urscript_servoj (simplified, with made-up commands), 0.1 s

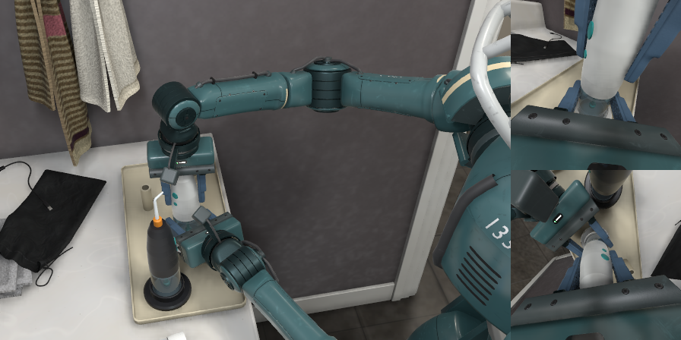R joints 66 36 -55 79 67 -104 115, 544 -245 126, 0 1 -100, 99 15 0, 49. L joints 36 -14 -51 57 -148 19 -13, 548 -252 57, 56 -78 -30, -81 -58 0, 51. Torso joints 409. Base. Camera 402 564 1012, 1 -70 -71, -100 -3 1
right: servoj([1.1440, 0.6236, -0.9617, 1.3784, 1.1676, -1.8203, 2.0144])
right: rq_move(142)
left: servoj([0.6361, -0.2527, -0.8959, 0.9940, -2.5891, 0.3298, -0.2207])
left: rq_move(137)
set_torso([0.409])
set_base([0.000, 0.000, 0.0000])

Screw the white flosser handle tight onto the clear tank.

right: servoj([1.1144, 0.5980, -0.9016, 1.3689, 1.1160, -1.8580, 2.4745])
right: rq_move(151)
left: servoj([0.6334, -0.2524, -0.8967, 0.9941, -2.5957, 0.3261, -0.2236])
left: rq_move(150)
set_base([0.000, 0.000, 0.0003])
